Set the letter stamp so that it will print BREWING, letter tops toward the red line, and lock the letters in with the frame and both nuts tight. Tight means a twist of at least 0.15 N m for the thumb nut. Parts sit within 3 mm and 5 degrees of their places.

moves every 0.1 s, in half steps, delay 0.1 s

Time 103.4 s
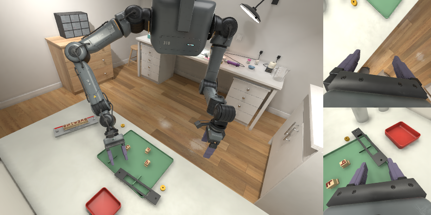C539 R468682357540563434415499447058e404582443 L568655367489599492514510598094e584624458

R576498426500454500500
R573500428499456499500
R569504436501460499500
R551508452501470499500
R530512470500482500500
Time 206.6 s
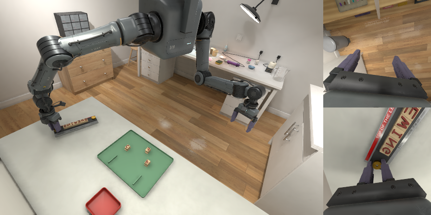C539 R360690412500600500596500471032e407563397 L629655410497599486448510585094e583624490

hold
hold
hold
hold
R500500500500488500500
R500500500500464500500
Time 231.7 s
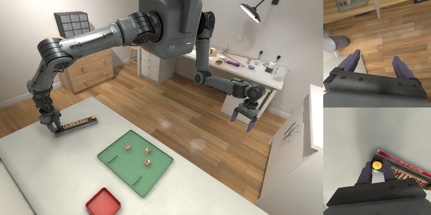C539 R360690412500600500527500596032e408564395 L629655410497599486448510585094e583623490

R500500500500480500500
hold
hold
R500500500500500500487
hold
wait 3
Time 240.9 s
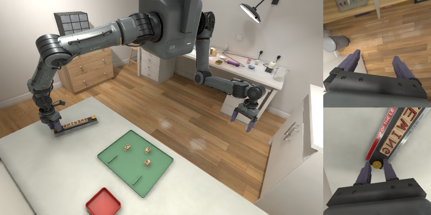C539 R360688412500600500596500473037e407562396 L629655410497599486448510585094e583624490

R517438508522466496500
R524446509530452497540
R523458516533446500540
R525468514534446501540
R523472513534446504540
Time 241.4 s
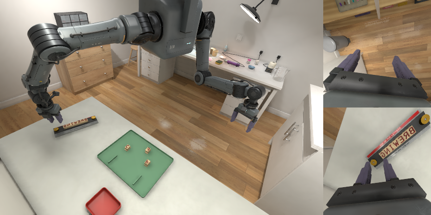C539 R365673415496597522599502512037e415550382 L629655410497599486448510585094e583623490

R522472512534446510540
R519472512533446514540
R519472509531444517540
R519470506529444518540
R519470506527446521538
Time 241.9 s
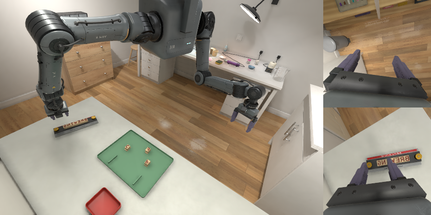C539 R371664418464583542576501565071e425538371 L629655410497599486448510585094e583623490

R516470506523446526500
R513474504518452525500
R511480499514462521500
R507486498509474514500
hold
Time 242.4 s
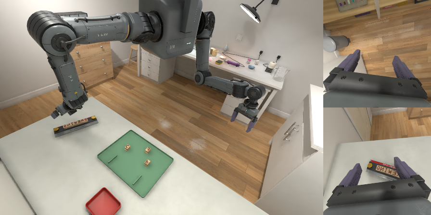C539 R375658418435568533546501589094e426539371 L629655410497599486448510585094e583623490

R500500500500498503500
hold
hold
hold
hold
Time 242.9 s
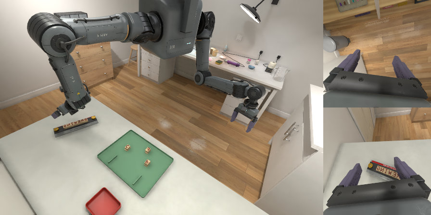C539 R375658418433567532544501590094e425540371 L629655410497599486448510585094e583623490

hold
hold
hold
hold
hold
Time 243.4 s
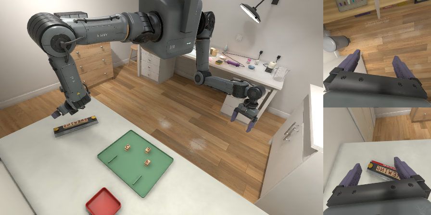C539 R375658418433567532544501590094e425540371 L629655410496599486448510585094e583623490

done
